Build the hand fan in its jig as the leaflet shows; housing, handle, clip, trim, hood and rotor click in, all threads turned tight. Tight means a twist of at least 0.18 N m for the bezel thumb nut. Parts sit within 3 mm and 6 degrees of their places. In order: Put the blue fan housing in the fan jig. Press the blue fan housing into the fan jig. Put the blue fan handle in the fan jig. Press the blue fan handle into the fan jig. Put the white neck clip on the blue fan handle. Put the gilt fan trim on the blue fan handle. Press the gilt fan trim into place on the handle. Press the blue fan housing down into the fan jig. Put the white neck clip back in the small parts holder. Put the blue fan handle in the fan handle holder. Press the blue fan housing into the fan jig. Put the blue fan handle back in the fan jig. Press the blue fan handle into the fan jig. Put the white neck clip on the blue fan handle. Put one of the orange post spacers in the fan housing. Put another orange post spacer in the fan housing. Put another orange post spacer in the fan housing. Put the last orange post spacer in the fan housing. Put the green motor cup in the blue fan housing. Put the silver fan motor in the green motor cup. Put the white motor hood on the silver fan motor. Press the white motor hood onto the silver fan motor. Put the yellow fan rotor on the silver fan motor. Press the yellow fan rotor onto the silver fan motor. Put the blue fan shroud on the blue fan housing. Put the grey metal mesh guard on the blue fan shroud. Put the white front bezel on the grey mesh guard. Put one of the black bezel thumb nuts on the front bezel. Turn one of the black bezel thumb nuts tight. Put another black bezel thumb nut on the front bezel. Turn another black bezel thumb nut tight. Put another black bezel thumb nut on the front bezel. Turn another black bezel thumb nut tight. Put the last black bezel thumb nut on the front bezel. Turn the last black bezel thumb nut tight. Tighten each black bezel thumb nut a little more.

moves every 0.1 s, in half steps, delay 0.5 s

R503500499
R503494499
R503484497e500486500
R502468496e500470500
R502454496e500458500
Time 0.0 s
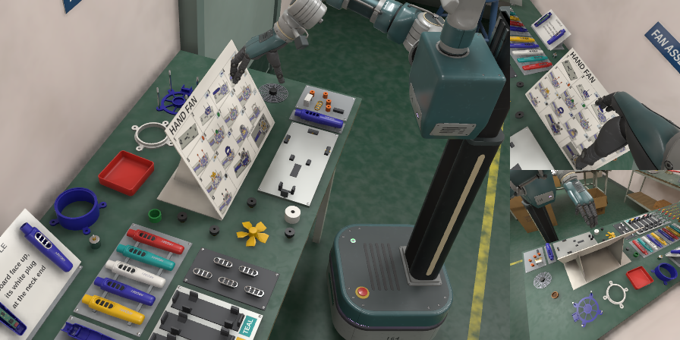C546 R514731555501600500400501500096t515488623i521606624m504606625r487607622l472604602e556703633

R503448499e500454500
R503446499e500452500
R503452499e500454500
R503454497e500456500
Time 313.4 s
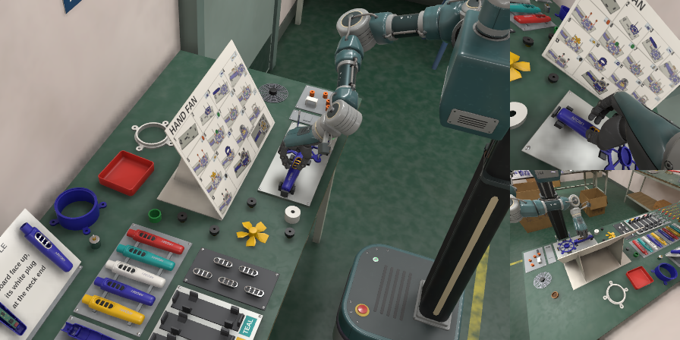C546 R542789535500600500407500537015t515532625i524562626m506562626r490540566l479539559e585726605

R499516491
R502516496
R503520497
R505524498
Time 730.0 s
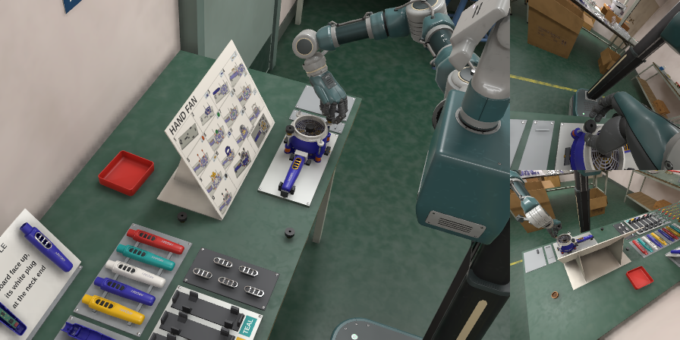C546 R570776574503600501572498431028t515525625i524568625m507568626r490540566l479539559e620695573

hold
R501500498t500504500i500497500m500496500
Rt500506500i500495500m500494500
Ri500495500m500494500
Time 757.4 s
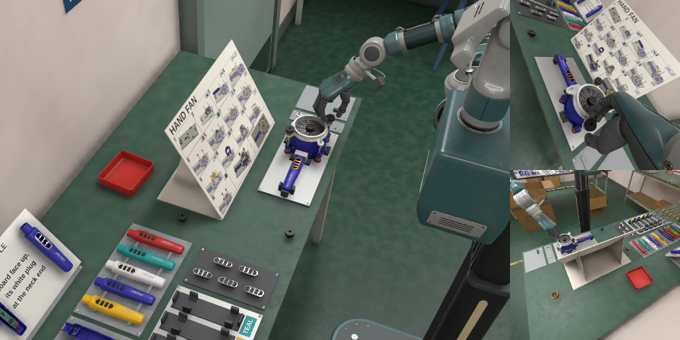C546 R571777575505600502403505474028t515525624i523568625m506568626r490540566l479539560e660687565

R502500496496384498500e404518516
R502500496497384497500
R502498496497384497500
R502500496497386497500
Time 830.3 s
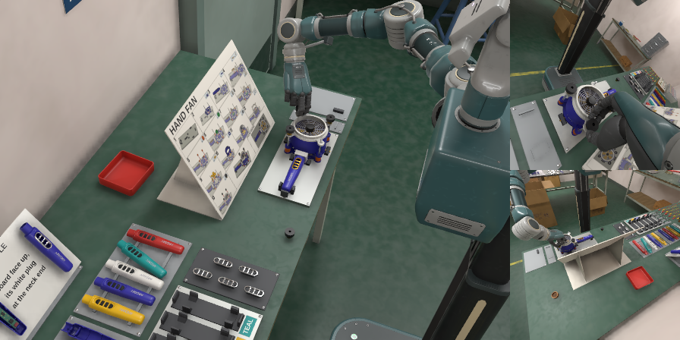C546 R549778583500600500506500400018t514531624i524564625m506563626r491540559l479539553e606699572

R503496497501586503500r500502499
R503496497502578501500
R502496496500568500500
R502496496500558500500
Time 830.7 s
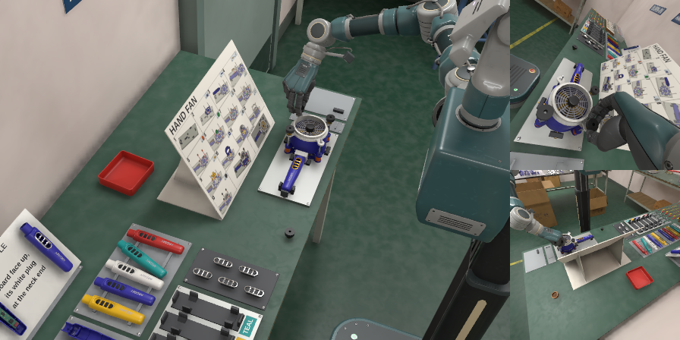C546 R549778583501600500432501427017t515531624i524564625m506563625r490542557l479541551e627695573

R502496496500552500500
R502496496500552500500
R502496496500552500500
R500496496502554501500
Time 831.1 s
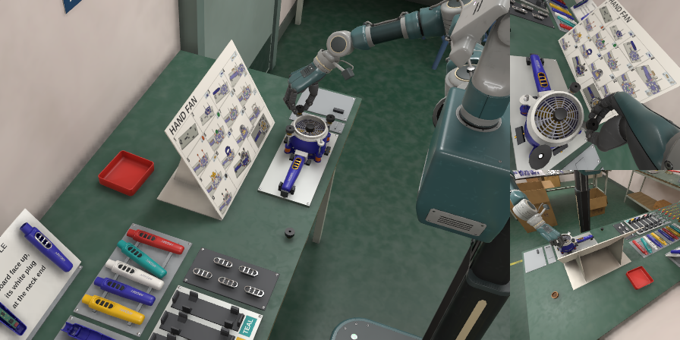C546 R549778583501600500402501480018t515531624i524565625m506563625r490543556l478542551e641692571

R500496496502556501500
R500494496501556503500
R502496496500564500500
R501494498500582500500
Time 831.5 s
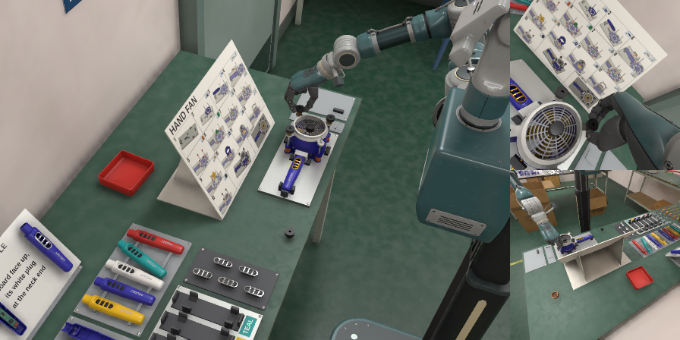C546 R549778583501600500401501517018t515531624i524565625m506563625r490543556l478542551e645691570

R499494497500596500500e447514512
R499494497501606503500
R499494497502612501500e407516511
R499494497500616500500
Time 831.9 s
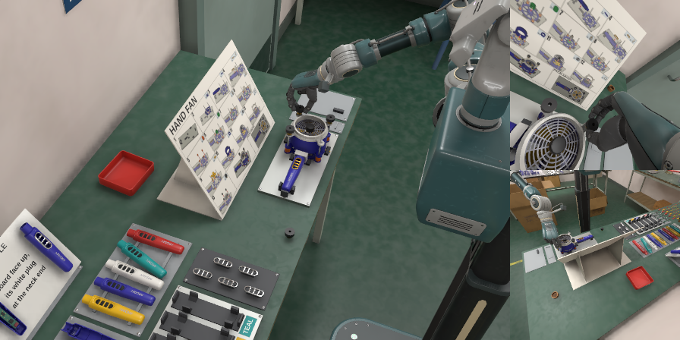C546 R549778583500600500415500553018t515531624i524565625m506563625r490543556l478542551e645691570

R499494497500612500500
R501494498500606500500
R501494498501592498500
R501494498499570497500
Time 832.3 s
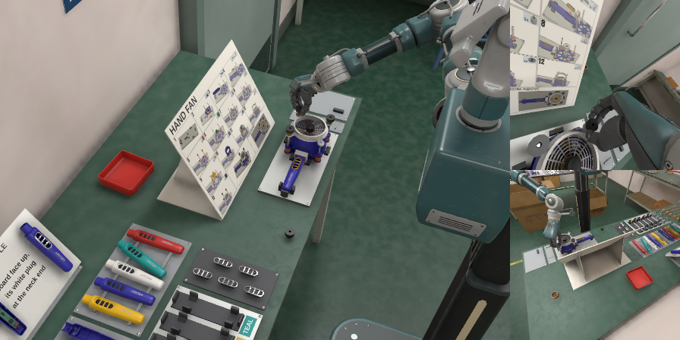C546 R549778582499600500468500595018t515531624i524565625m506563625r490543556l478542551e635694572

R501494498498546499500e467502495
hold
R501494498500506500500
hold
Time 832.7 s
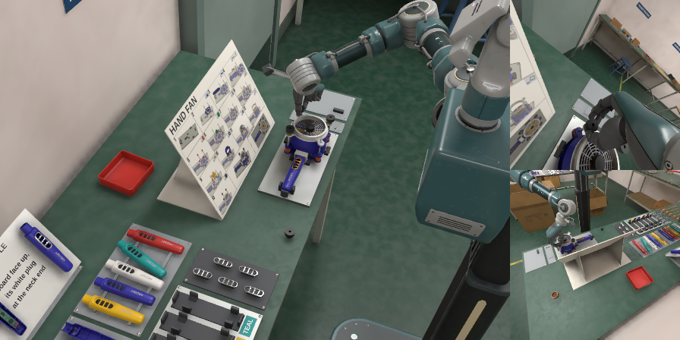C546 R549778582499600500543500590018t515531624i524564625m506563625r490543556l478542551e616699573

hold
Rt502509498i499495499m500496499
Rt501502500i500499500m500499500
Rt500499500i500501500m500501500
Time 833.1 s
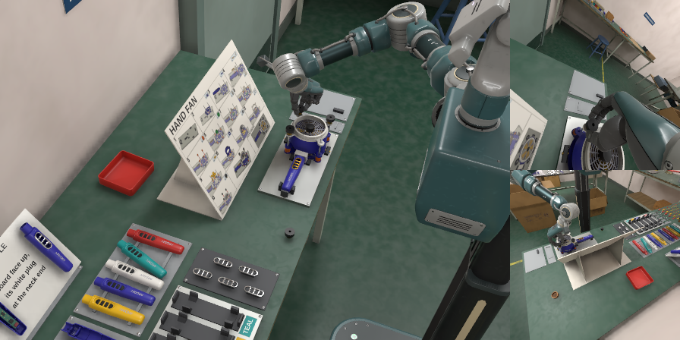C546 R549778582500600500566500575018t515531624i524564625m506563625r490543556l478542551e608700572

Rt500499500i500502500
Rt500499499m500502499
Rt500498500i500503500m500503500
Rt500497500m500504500
Rt500497500
Rr500499502l500499501
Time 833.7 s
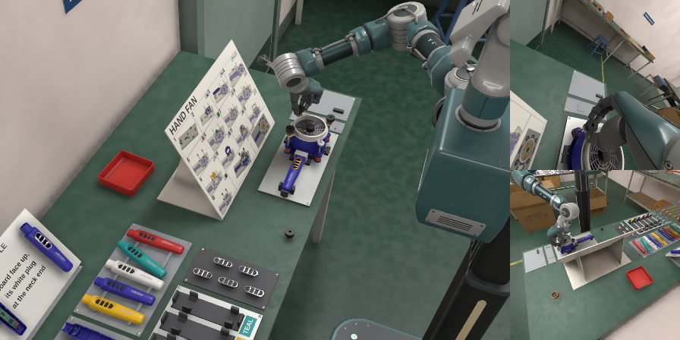C546 R549777583500600500566500575021t515529625i524565626m506564626r490543556l478542551e608700572

Rr500498506l500498505
R502498496500496500500t501500500r500498504l500499504
R502496496500482500500r500498506l501499506
R503494499500464500500r500499505
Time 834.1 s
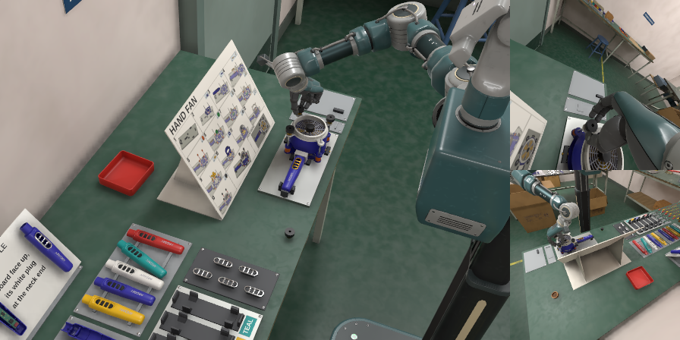C546 R549777583500600500566500575027t514526625i524568626m506567626r490543556l478542551e608700572

R503494499502440501500l501499504
R503496499502420501500l500500502
R503498497500404500500r500500501
R501498498500396500500
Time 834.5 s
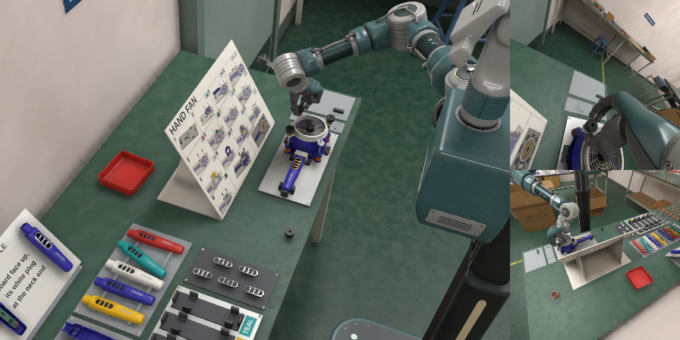C546 R549777582500600500565500576029t515525624i524569626m506568626r490541560l478540555e608700572

R501498498500394500500
R501498498500394500500
R503500497500394500500
R503498499499398502500
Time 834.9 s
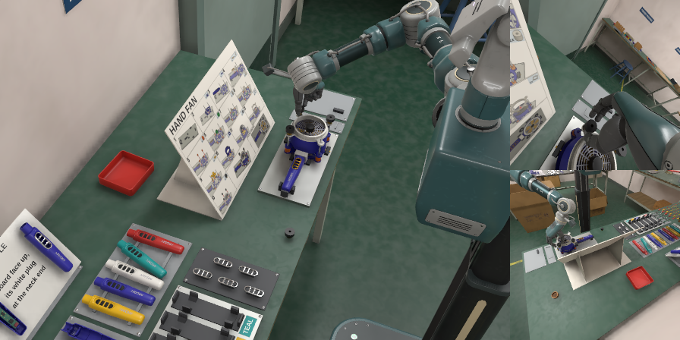C546 R549776583500600500523500597028t515525624i524569626m506568626r490540565l479539559e617698573

R502498501499414502500
R500498500499428502500
R499500497499436502500
R500498500499442502500
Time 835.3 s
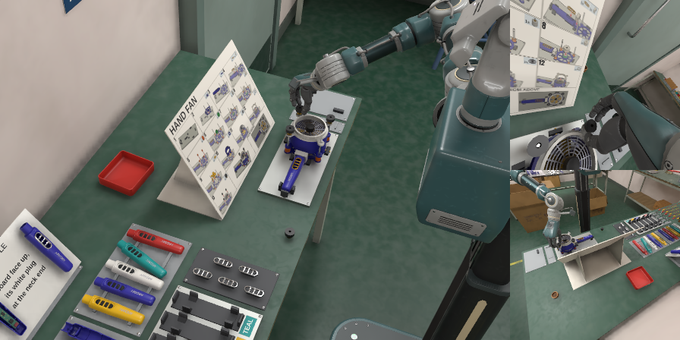C546 R549776583501600500450501587028t515525624i524569626m506568626r490540566l479539560e634694572

R500498500500446500500
R501498498502446501500
R500498496500446500500
R502498496500444500500
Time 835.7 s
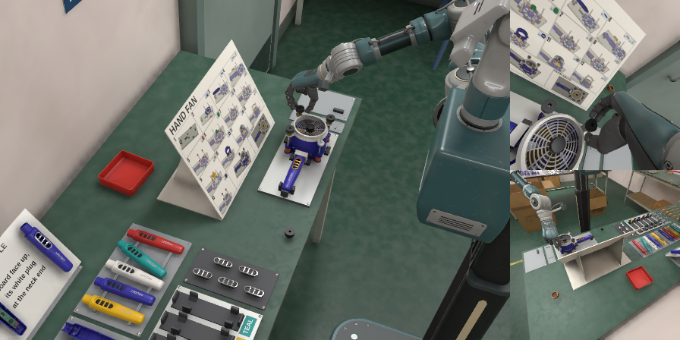C546 R549776583501600500410501543028t515525624i524569626m506568626r490540566l479539560e645691570

R499498497500440500500
R499498497499436502500
R500498496499430502500e457508510
R500498496500414500500
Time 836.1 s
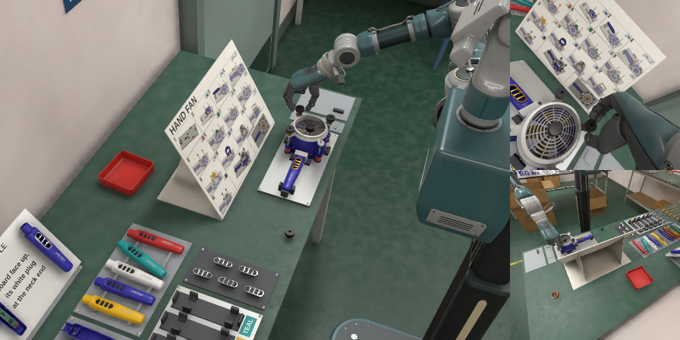C546 R549776583500600500400500506028t515525624i524569626m506568626r490540566l479539560e645691570

R500496496502400501500
R500500496500392500500e404522507
R500498496500392500500
R499496497500392500500
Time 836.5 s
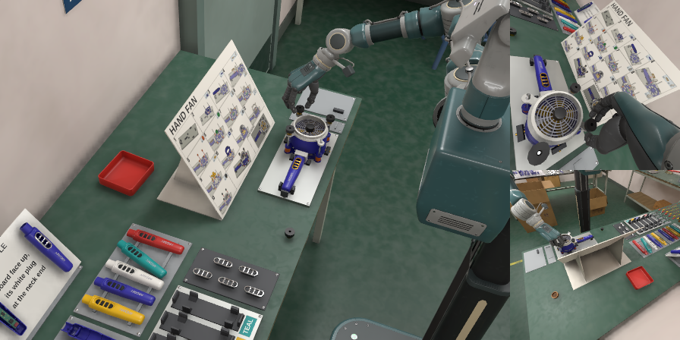C546 R549776584500600500407500464028t515525624i524569626m506568626r490540566l479539560e641692571

R502498496501392498500e399516488
R502500496503392499500
R502498496503396499500e418502483
R503500497503404499500
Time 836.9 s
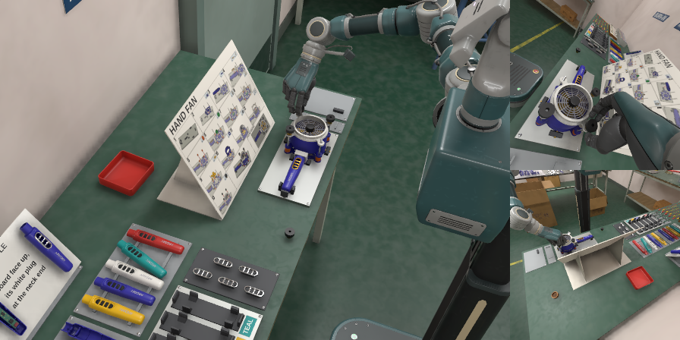C546 R549777583500600500452500412028t515525624i524569626m506568626r490540566l479539560e626696573

R503500499503416499500
R502504496501438498500
R502502496501460498500
R503502499503482499500
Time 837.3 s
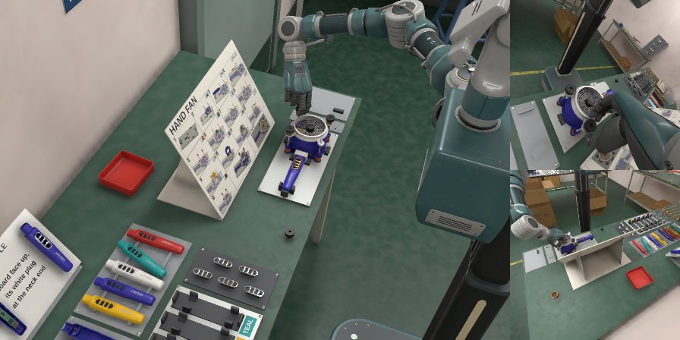C546 R548776583499600500526500404028t515525624i524569626m506568626r490540566l479539560e607698572

hold
hold
R502498496500500500500
Rt500505500i500494500m500495500
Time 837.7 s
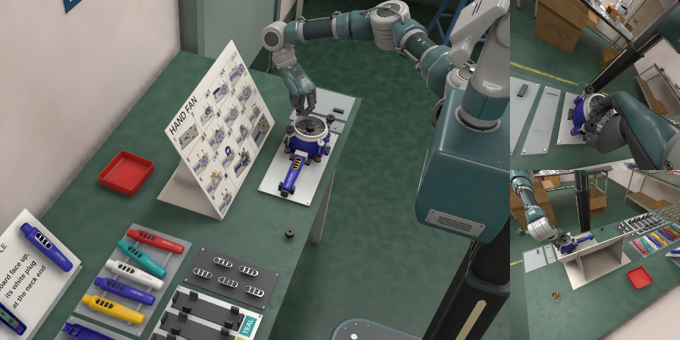C546 R548777583499600499571500430028t515525624i524569626m506568626r490540566l479539560e597698570

Rm500494500
Rt500505500i500494500m500494500
Rt499500500i500498500m500494500
Rt500504499i499496499m500498499
Rt501510497i499494498m500496497r500500498l500500498
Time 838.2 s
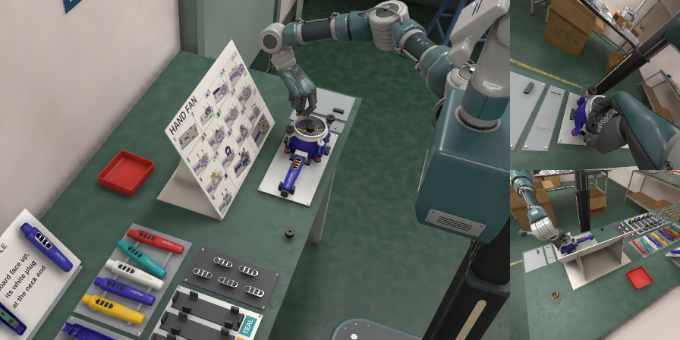C546 R549777583500600500575500434028t515525624i524569626m506568626r490540566l479539560e596698569

Rt501514496i499493498m499495497r500500497l501500497
Rt501510497i499494498m499495498
R501498498500506500500r500500497l501501497
R502498496500520500500m500495498r500500497e500500500
R501498498500538500500l500500498
R501498498502562501500t501510497r500500497l500500498
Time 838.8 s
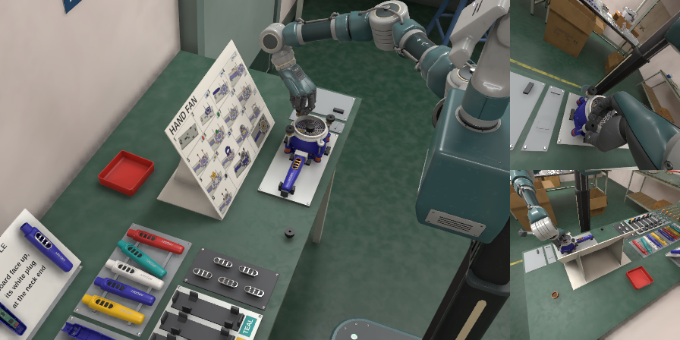C546 R549777583500600500575500434019t515529624i524563626m507563626r490540565l478539559e596698569

R501498498502584501500t502511497i499493498l500500498
R501498498499598502500t502512497i499492498m500495498r500501497l500501498e557498513
R501498498499604502500m500494498l500501498
R503496499499606502500t502513497
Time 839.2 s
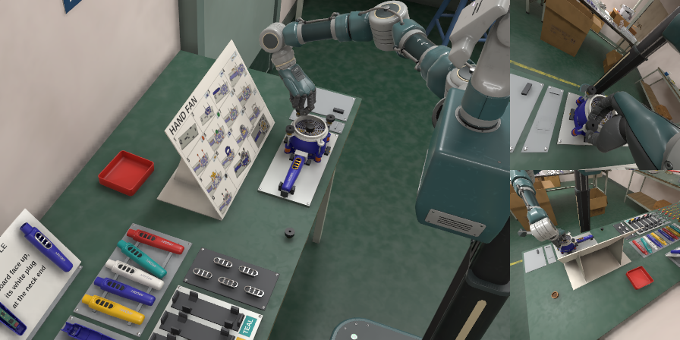C546 R549777583500600500571500429018t515530624i524563626m506562625r490540561l479540555e597698569

R503498499500606500500i498491497r499501499l500501499
R503498499500606500500l500501499
R503498499501606503500
R503498499501608503500t502513496r500502499
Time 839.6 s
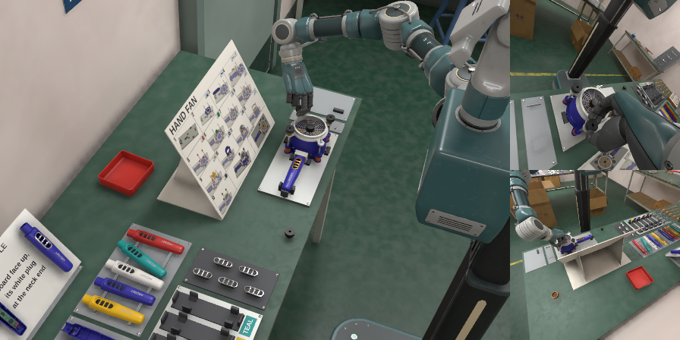C546 R549777583500600500524500403018t515530624i524563626m506563625r490540558l479540553e605699571

R503498499501600503500
R503498499500584500500
R501498498500568500500
R501498498502562501500
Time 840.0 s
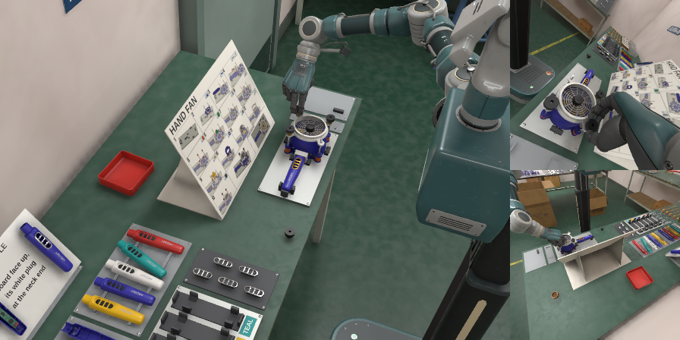C546 R549777583501600500450500413017t515531624i524563626m506562625r490542557l478542551e624697573

R502498496502558501500
R502498496500554500500
R502498496500552500500
R502498496500552500500
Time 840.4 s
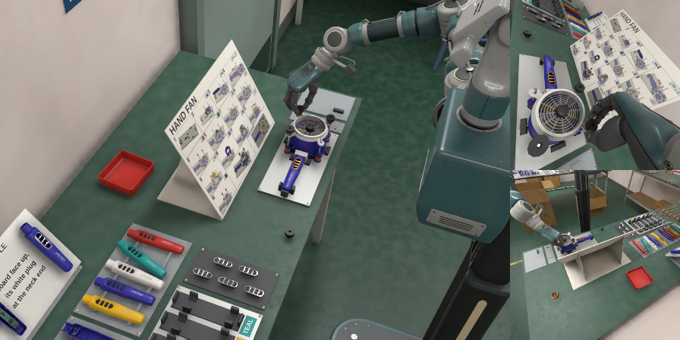C546 R549777583500600500406500465017t515531624i524564626m506563625r490543556l478542551e640693572

R502498496500556500500
R502498496500560500500
R502498496502562501500
R502498496502568501500
